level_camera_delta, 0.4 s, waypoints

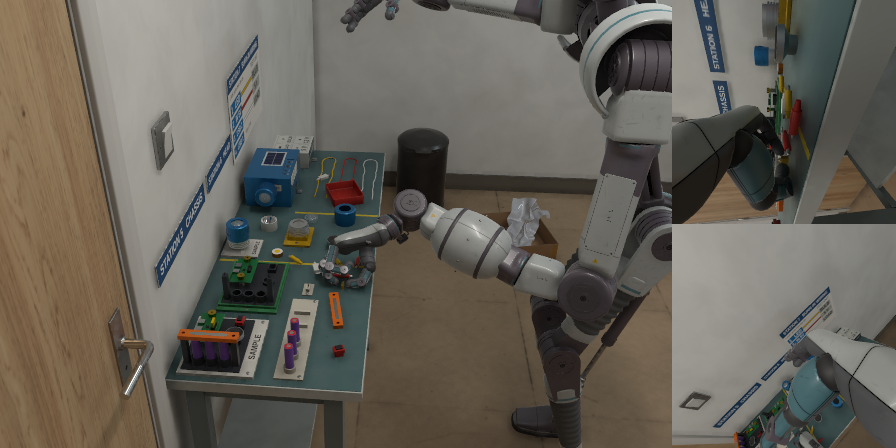R 70 435 1591, -53 51 -67, -62 30 72, 119, tips 21 -14 152, 30 130 154, 6 130 155. L 4 998 1343, -25 57 -78, 97 17 -19, 5, tips 23 -40 133, 26 -77 135, 9 -54 92. Base. Camera 1807, 0 52 85, 100 1 0

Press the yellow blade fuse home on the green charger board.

R500500500 L500500500500500500495t501496500i501505500m500500500 B500500500
